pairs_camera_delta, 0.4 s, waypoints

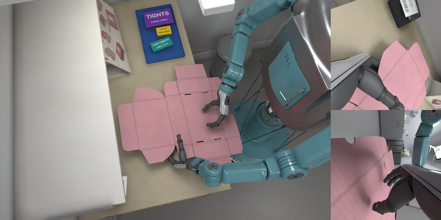R 190 30 1160, -68 47 56, 27 87 -41, 60, tips 15 9 125, 21 84 125, 4 85 125. L 28 145 1083, -43 -79 44, 45 -61 -65, 96, tips 15 12 123, 21 -106 124, 4 -106 125. Base. Camera 1135, -2 -35 -94

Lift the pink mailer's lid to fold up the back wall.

R: position x=-4 y=+12 z=+23 rotation rx=-1.2 ry=-3.7 rz=+1.1 grip=+1 thumb thumb_x=+0 thumb_y=+0 thumb_z=+0 index index_x=+0 index_y=+0 index_z=+0 middle middle_x=+0 middle_y=+0 middle_z=+0 | L: position x=+0 y=+0 z=+0 thumb thumb_x=+0 thumb_y=+0 thumb_z=+0 index index_x=+0 index_y=+0 index_z=+0 middle middle_x=+0 middle_y=+0 middle_z=+0 | base forward=+0 left=+0 turn_left=+0.0
